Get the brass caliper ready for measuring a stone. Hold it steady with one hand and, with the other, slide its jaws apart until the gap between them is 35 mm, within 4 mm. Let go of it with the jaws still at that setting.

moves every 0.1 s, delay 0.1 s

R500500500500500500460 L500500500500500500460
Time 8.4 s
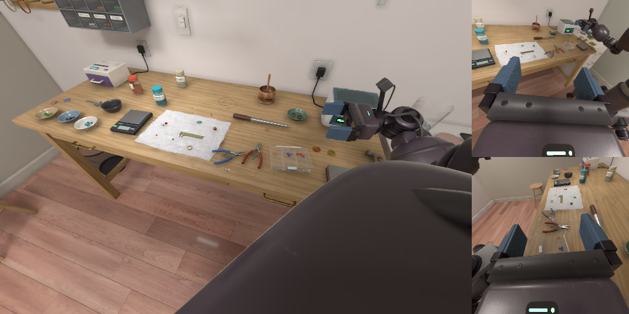C549 R567576355402506518518495598094e621596264 L389553295576507565565497424094e378579187

R498500501500500499460 L501500501499499499460
R494501502500500498460 L502501503498498498460
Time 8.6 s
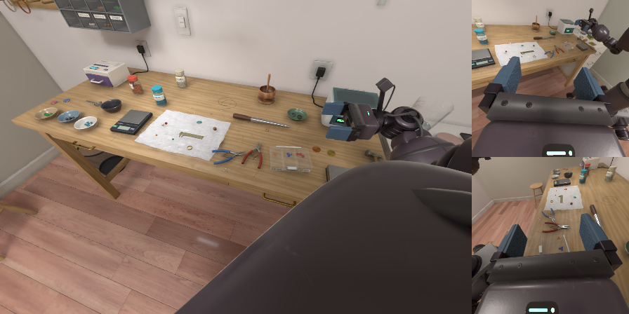C549 R567576355402507518518495598094e621596264 L389553295575507565566497424094e378579187

R486502504499500497500 L505503508495497497500
R478504507498501495460 L508505512493495495460
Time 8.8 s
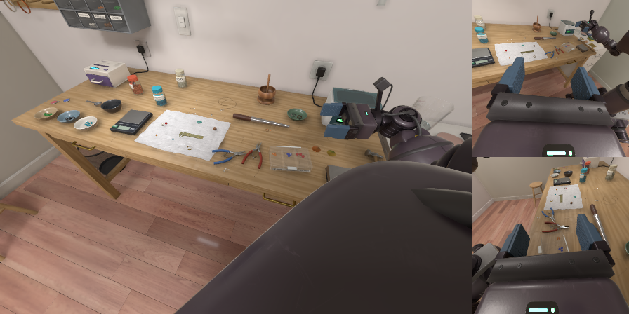C549 R565576355402508518518495598076e621595264 L390553296574507566567494426075e378579187

R469505510498501492460 L512506518490492493468
R461506512498502490471 L515508522488490491500
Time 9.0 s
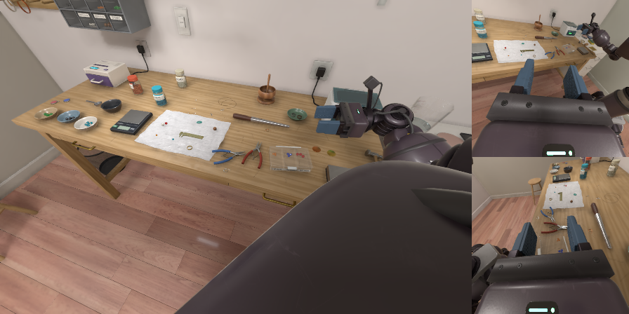C549 R560577357403513519518496598047e622595266 L392554299572508569569487429046e378579187

R455507515497502490500 L517509525487490490500
R452508516497502490500 L518511527486490490500
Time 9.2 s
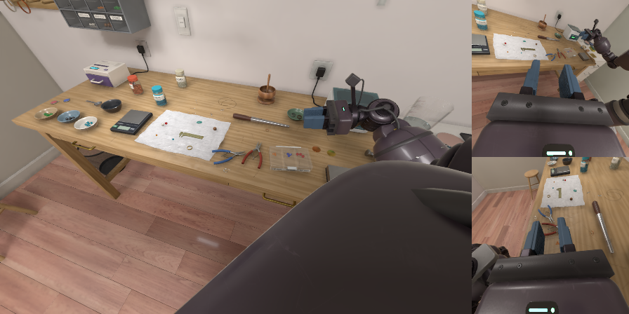C549 R551579360404521519519497598026e623594272 L395556304567510574573476436036e377578188

R450508516497501489500 L519511528486490490500
R449508516498501489500 L520511528486489490500
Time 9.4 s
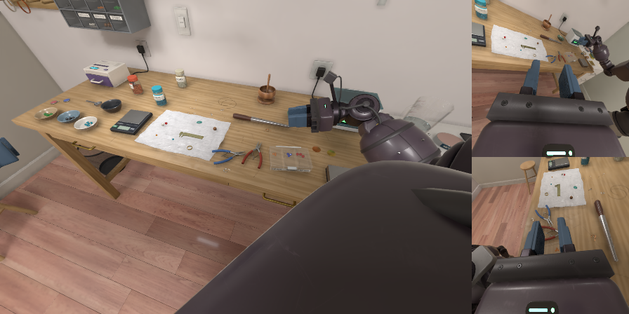C549 R540581363406528520520498598026e623592279 L399558310563513577575464445036e376576190

R449508517498502490500 L519511527486489491500
R449509517497502490500 L519511527487490491500
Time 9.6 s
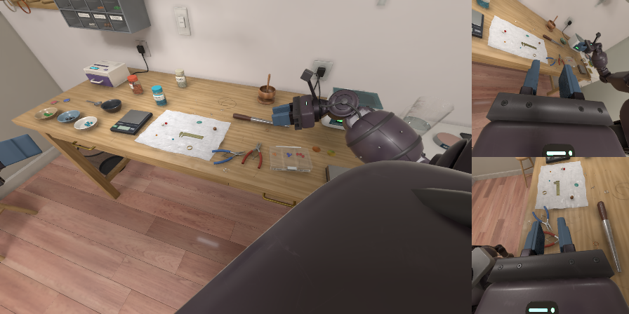C549 R529583367409536519520498598026e623589289 L404561316557516580576453455036e374573194

R450509516497502489500 L519512527487490490500
R450509516497502489500 L520512528486489490500
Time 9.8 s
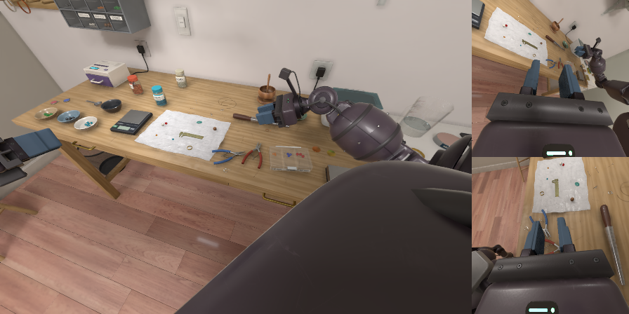C549 R518585370412543520521498598026e620587300 L408563322553520583575444465036e372569198

R450510516497502489500 L519511527486489490500
R450511517497502489500e459500545 L519511527486490490500e502492531
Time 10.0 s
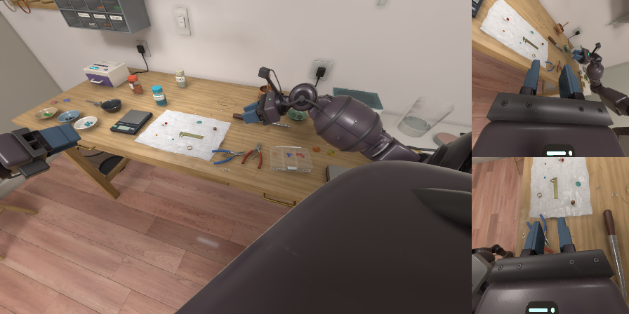C549 R508587373416551520522499598026e615585311 L412566328548525584573436477036e370564203

R449511517497501490500 L519512527486490490500e511511533
R449511516497501490500 L519512528486489490500
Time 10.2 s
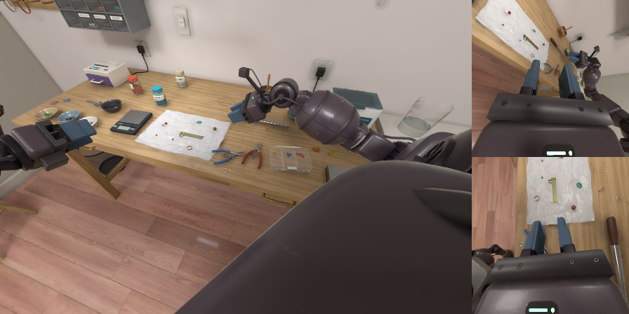C549 R497590377421558519523499597026e606585321 L416568334544530585569429489036e370561210

R450511516497502489500 L518511527486489490500
R451512516497502489500 L519511527486489490500
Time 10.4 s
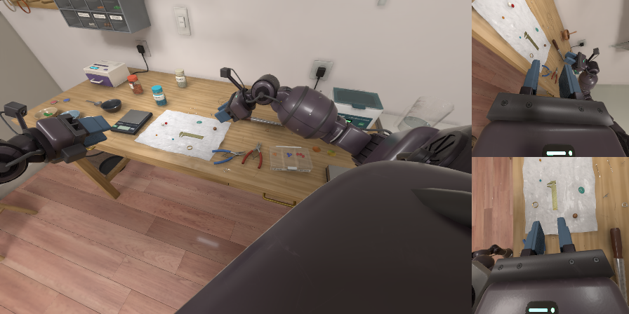C549 R487592380425564518523499597026e596585329 L420571339539535585564423502036e374564217

R453513515497502489500 L518511525486489490500
R456514513497502489500 L517511524486489491500
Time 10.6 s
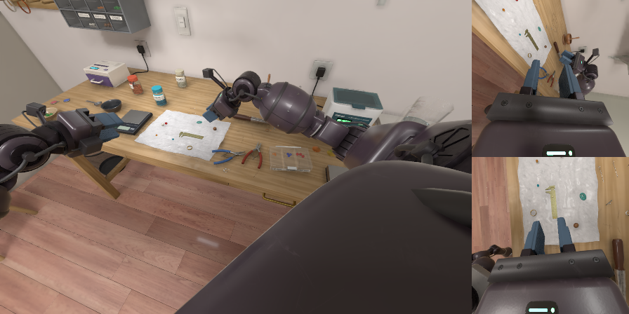C549 R476595384431570518525500597026e585585336 L424573345536541584558420515036e378568225

R462513511497501490500 L515509521487490491500
R468513510497501490500 L514508517487491491500e515501525
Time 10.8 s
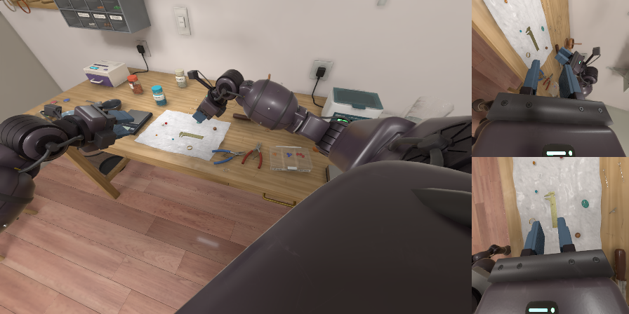C549 R467598386437576517526500597026e574584341 L428575350532547582551418527036e382570231

R476513508498501491500 L511507513489492492500e512499520
R482512505498501493500 L508505511491493494500
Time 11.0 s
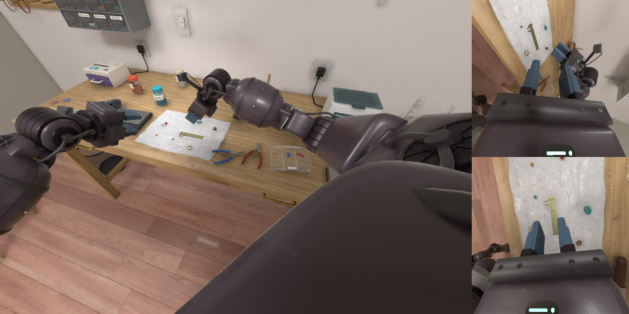C549 R461601389443581515526500597026e564582344 L431577354531553579543418538036e385571237

R489511503498501495500 L506504508493495495500
R493508502 L504502505496497497500
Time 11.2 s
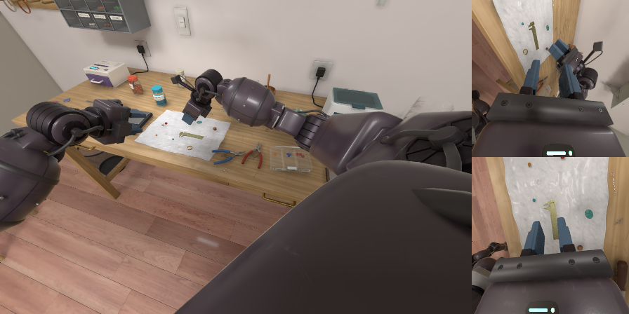C549 R458604390447583515527500596026e559582345 L432578356529556577538419545036e388571241

R497504501500500499500 L502501502
hold
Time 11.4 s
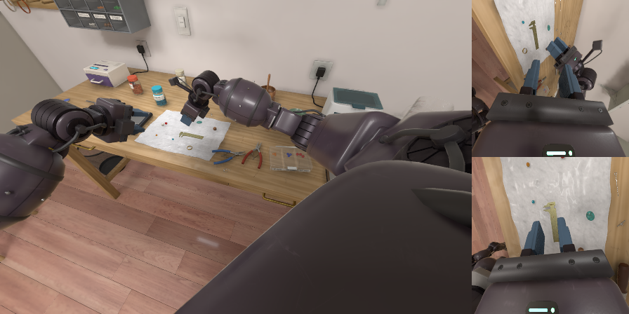C549 R456605390448584514527500596026e556581346 L433579357529557577535419547036e389571242

R500500500 L501500500500500500500
hold
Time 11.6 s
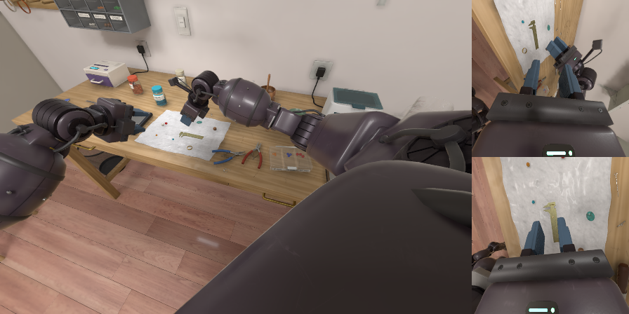C549 R456605390448584514527500596026e556581346 L433579357529557577535419547036e389571243

hold
R500506501
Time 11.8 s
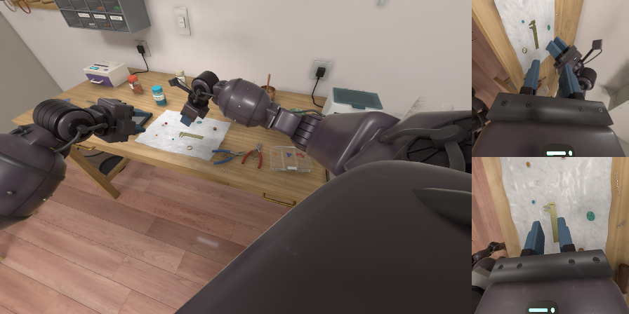C549 R456605390448584514527500596026e556581346 L433579357529557577535419547036e389571243

R501516501
R501527501500501499500
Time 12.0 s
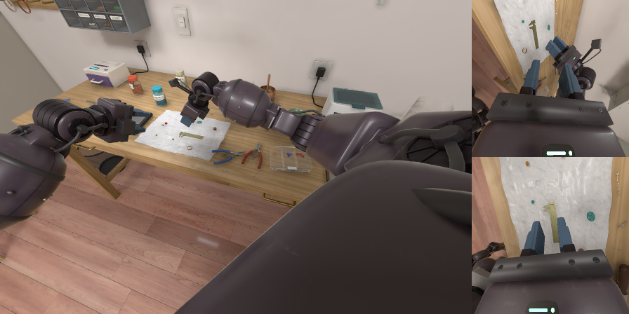C549 R456607390448584514527500596026e556582346 L433579357529557577535419547036e389571243

R500533501
R499531501
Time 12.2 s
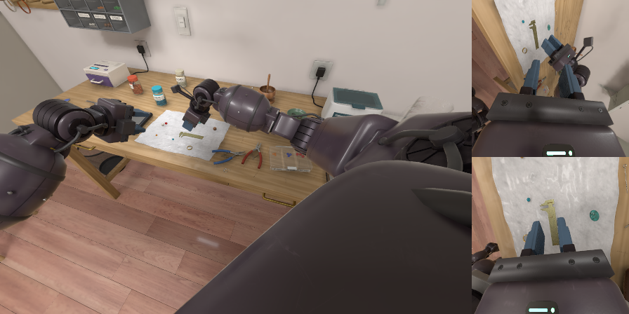C549 R457613390449585515528500596026e556583344 L433579357529558577535419547036e389571243

R500526501e497512492
R500519500e498509493
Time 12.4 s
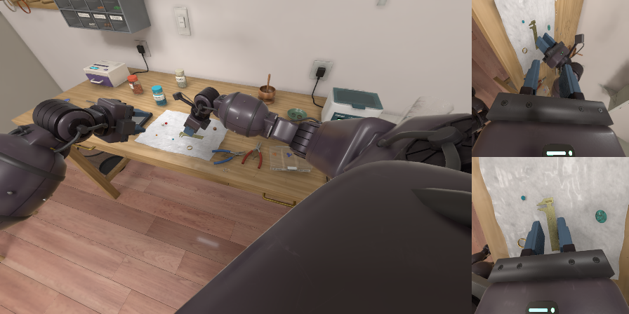C549 R457620391449585515528500596026e555585343 L433579357529557577535419547036e389571243

R500513499
R501506500
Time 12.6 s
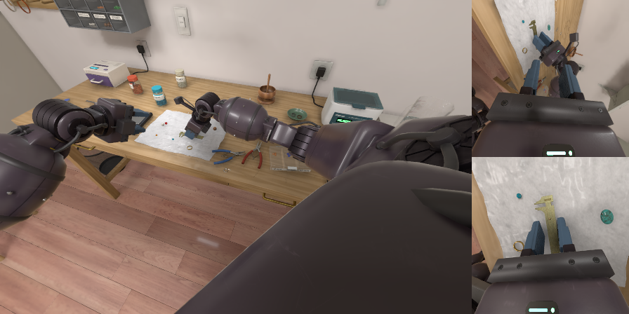C549 R456623390449584515528500596026e555588341 L433579357529557577535419547036e389571243

L500501501
hold
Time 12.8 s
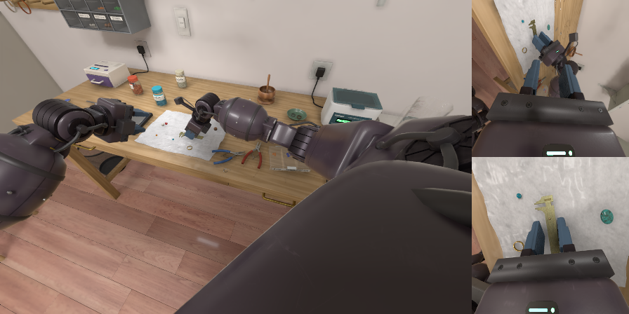C549 R456623391448584515528500596026e554588341 L433579357529557577535419547036e389571243

hold
hold
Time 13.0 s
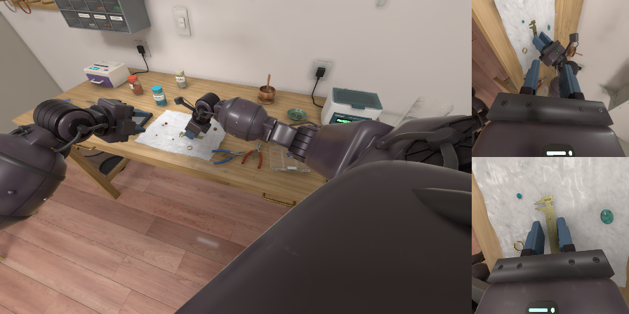C549 R456623391448584515528500596026e555588341 L433579357529557577535419547036e389571243

hold
hold
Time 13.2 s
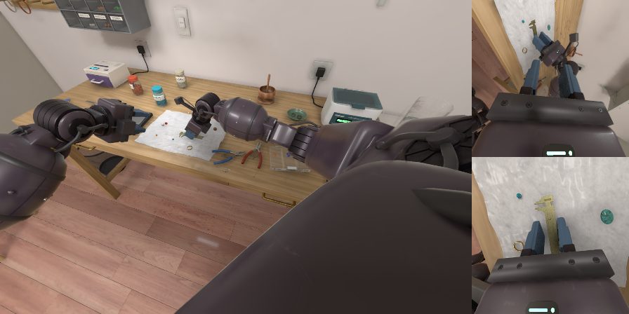C549 R456623391448584515528500596026e555588341 L433579357529557577535419547036e389571243

R500503500
R500500500500500500490
R501499500500500500490
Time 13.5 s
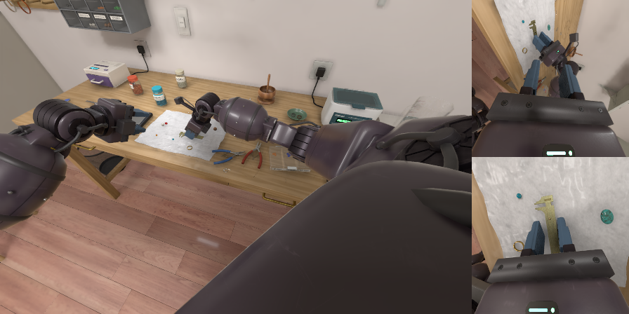C549 R456623391448584515528500596026e555588341 L433579357529557577535419547036e389571243

R501499501500500500490
hold
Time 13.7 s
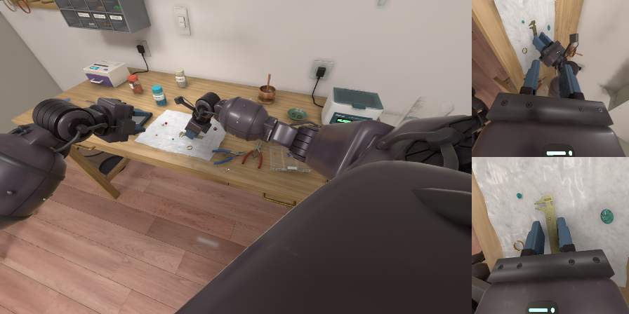C549 R457623390448584515528500596021e555588341 L433579357529557577535419547036e389571243

R499499500500500500492
R499500500500500500492
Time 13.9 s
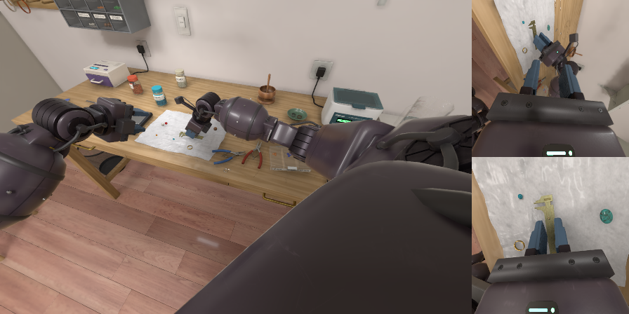C549 R457623391448584515528500596016e555587341 L433579357529557577535419547036e389571243

R500500500500500500492
hold
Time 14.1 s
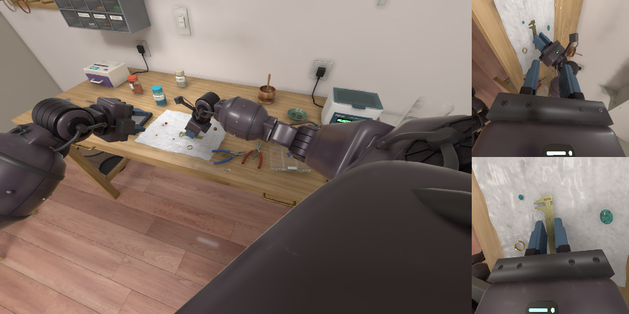C549 R457623391448584515528500596016e555587341 L433578357529557577535419547036e389571243

hold
hold
hold
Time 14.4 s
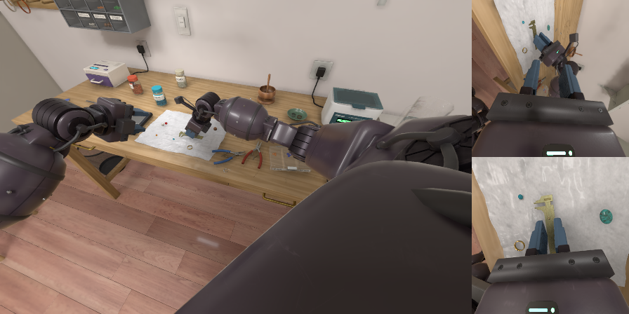C549 R457622391448584515528500596015e555587341 L433579357529557577535419547036e389571243

hold
R500497500 L504502502499499499500
R500493499 L509504504
R501486499496501501500 L515508509498499499500
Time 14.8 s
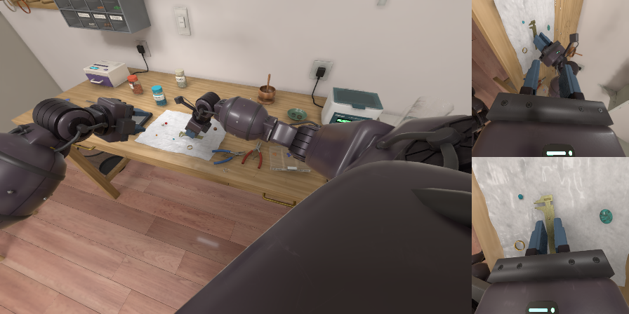C549 R457622391448584515528500596015e555587341 L434579357529558576534419548036e390571243

R502480497492501503500 L519512513497498498500
R504476495487502505500 L521514517497498498500
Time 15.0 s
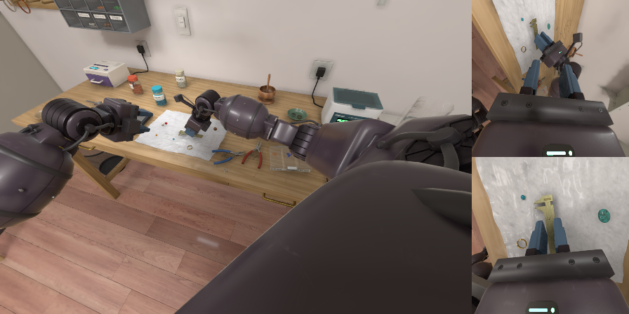C549 R457619390448584513529502596015e555587342 L436580359529558576534420549036e392572245

R507477493483502505500 L521516518497498498500
R511477491482502506500 L518517519497498498500
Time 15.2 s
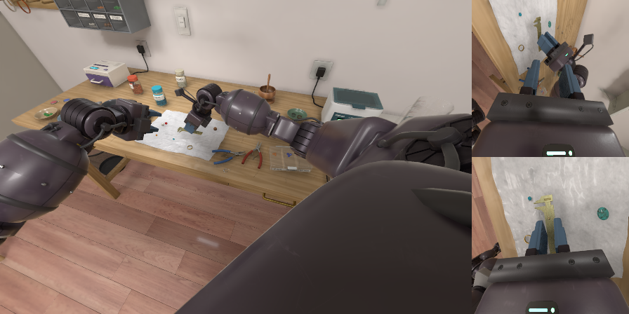C549 R457614389445583507529512595015e556585343 L441583362528560575531420552036e396573249

R513479489482502506500 L517519519497498498500
R516483487482502506500 L515518520497498498500
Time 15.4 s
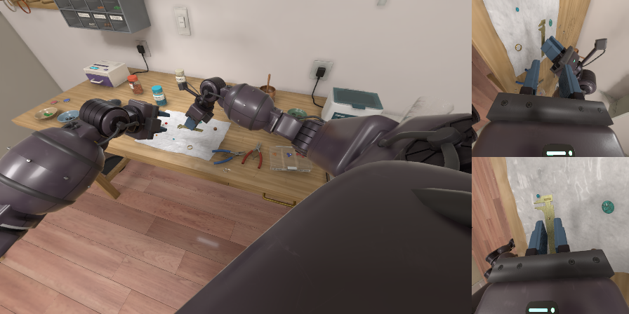C549 R460609388442581497530526592015e558585343 L445587366528561574529421554036e400574253

R517485487482502506500e512507493 L513518520497498498500
R516491488482502506500 L509516517497498498500
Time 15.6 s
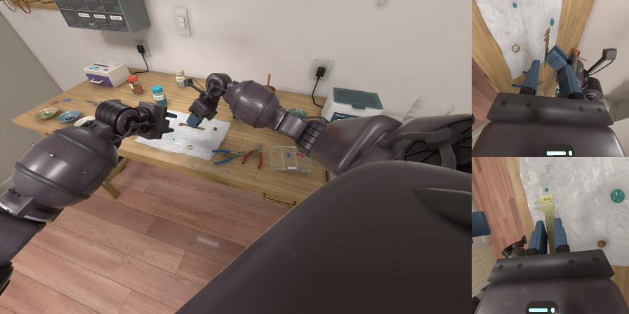C549 R463605385438577487530539587015e561585343 L448591371528562573527422556036e405574257

R513494489482502506500 L507513514498498498500
R509497492486501505500 L504509510
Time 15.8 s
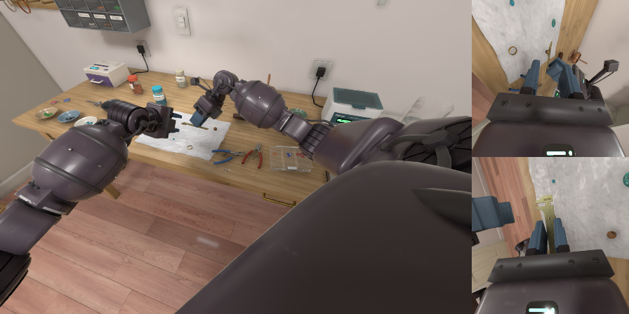C549 R466602382434572478530551581015e563587341 L450595374528564572526423558036e409574260

R506498495491501503500 L503506506499499499500
R502499497496500501500
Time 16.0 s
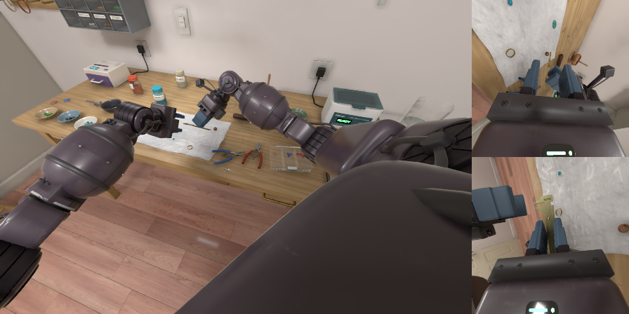C549 R469601380431567471528561574015e564588339 L451597377528564572524423559036e412574262

hold
R500501500500500500500
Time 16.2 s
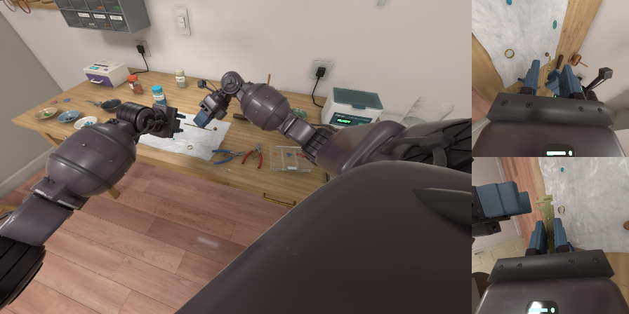C549 R469601380431565469528564572015e565589339 L452597377528564571523423560036e412574262

hold
hold
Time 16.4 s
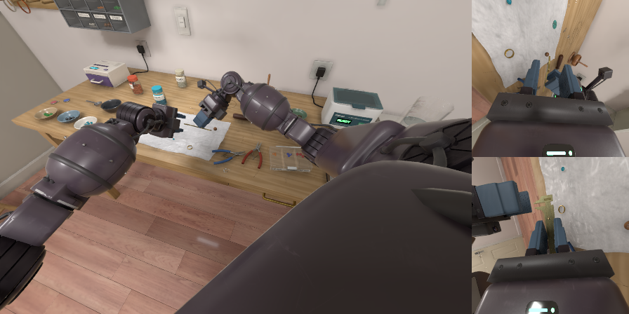C549 R469601380431565469528564572015e565589339 L452597377528564571523423560036e412574262

hold
L500504505500500500479
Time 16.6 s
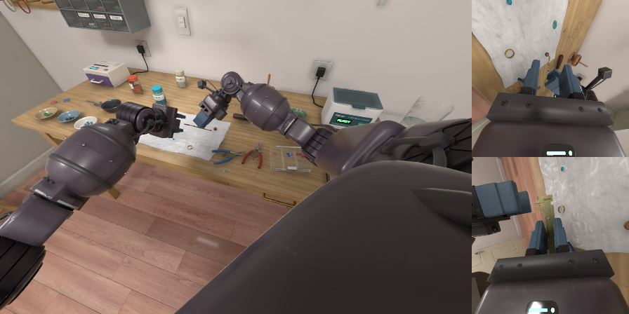C549 R469601380431565469528564572015e565589339 L452597377528564571523423560036e412574262

L499509511
L500514516
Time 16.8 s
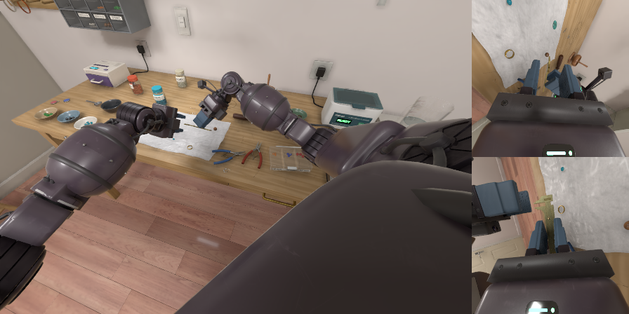C549 R469601380431565469528564572015e565589339 L452598378528564572523423560036e413574263

L501516517
L502512514
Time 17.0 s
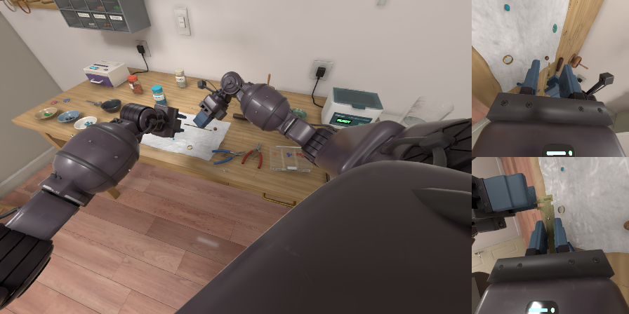C549 R469601380431565469528564572015e565589339 L452601381528564571523423560036e416573265

L502507509
R500499500 L501504504
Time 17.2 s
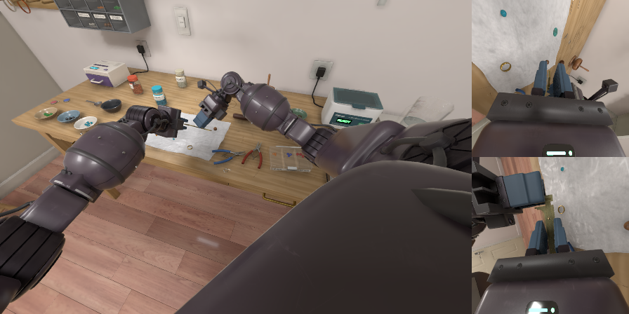C549 R469601380431565469528564572015e565589339 L452604385528564571523423560015e419572267

hold
hold
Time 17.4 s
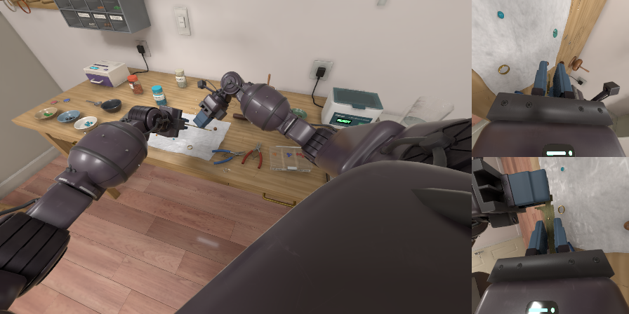C549 R469601380431565469528564572015e565589339 L452605386528564571523423560015e421572268

L499500500500500500485
hold
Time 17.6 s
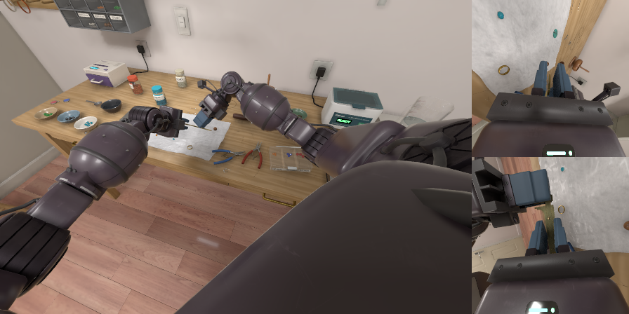C549 R469601380431565469528564572015e565589339 L452605386528564571523423560015e421572268

hold
hold
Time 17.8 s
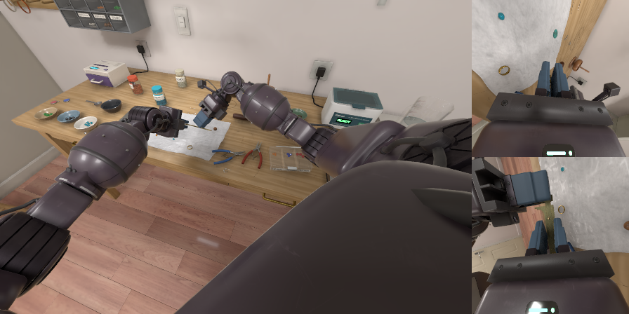C549 R469601380431565469528564572015e565589339 L452605386528564571523423560003e421572268

hold
L499500501
L497500501
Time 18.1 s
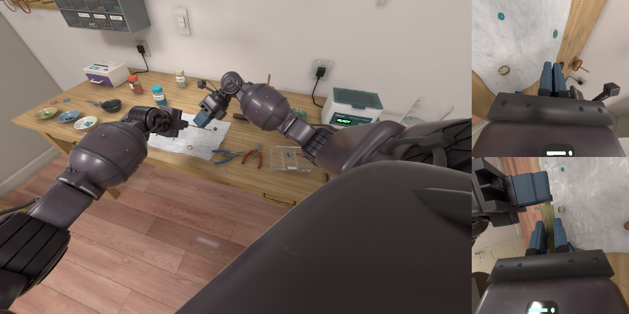C549 R469601380431565469528564572015e565589339 L452605386528564571523423560002e421572268

L494500502
R501500500499500500500 L491500503
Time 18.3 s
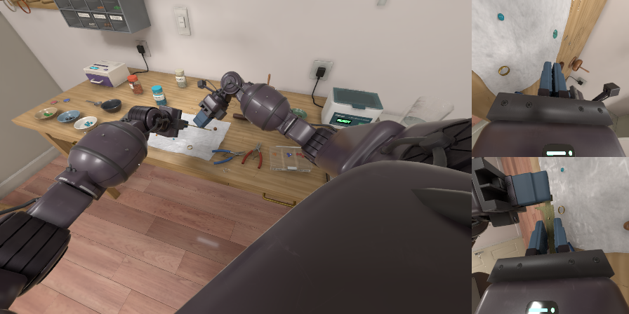C549 R469601380430565469528564572015e565589339 L452605386528564571523423560002e421572268

L490500504
L490500504
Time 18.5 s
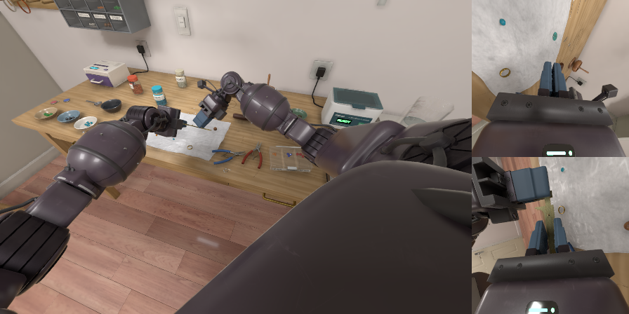C549 R469601380430565469528564572015e565589339 L450605386528564571523423560002e421571269

L491500504
L491500504
